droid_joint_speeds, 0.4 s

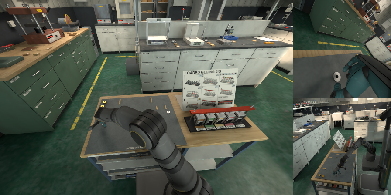R joints -43 37 3 87 -30 23 40, 470 393 27, 0 0 -100, 87 49 0, 21, tips 14 16 90, 14 63 91, 5 36 62. Torso joints 373. Base. Camera 23 151 632, 74 -8 -67, -10 -99 0

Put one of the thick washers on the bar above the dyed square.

[0.00, 0.10, 0.00, -0.11, 0.00, 0.00, -0.01, 0.74, 0.000, 0.000, 0.000, 0.000, 0.000, 0.000, 0.000, 0.000, 0.000, 0.000, 0.000, 0.000, 0.000]
